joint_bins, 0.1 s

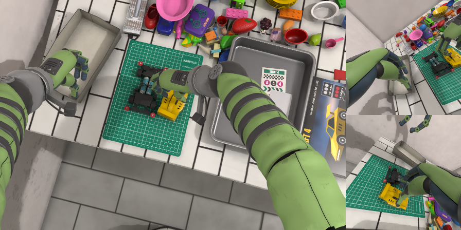R joints -25 69 -9 70 38 34 -87, 688 139 616, 0 -1 -100, 20 98 0, 36, tips 15 16 147, 23 66 144, 6 67 144. L joints -32 39 -60 114 -87 -23 80, 630 360 724, 0 0 -100, -100 2 0, 30, tips 15 -19 147, 23 -63 144, 6 -63 144. Torso joints 268. Camera 454 86 1480, 21 5 -98, 24 -97 0

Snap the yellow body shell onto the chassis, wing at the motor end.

129 129 129 128 128 127 128 77 128 128 128 128 128 128 128 128 128 128 128 128 128 128 128 128 65 128 128 128 128 128 128 128 128 128 128
